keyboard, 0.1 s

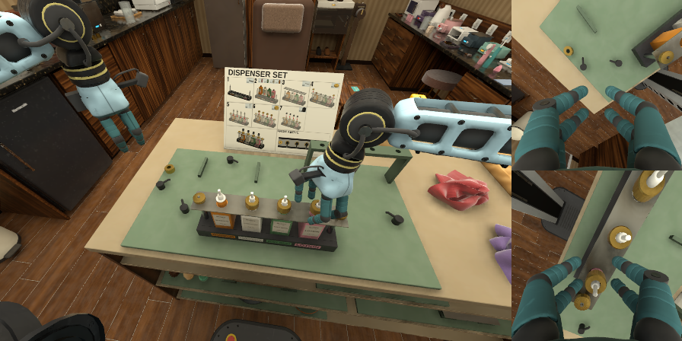R 125 377 232, -15 99 -6, -35 0 94, 41, tips 18 -29 131, 19 29 131, -19 29 131, -19 -29 131. L -292 288 355, -1 100 0, 67 0 -74, 23, tips 19 19 131, 19 -20 131, -19 -20 131, -19 20 131. Base. Camera 547, 0 74 67, 100 0 0

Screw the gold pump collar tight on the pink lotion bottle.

R> d2 s2 q7
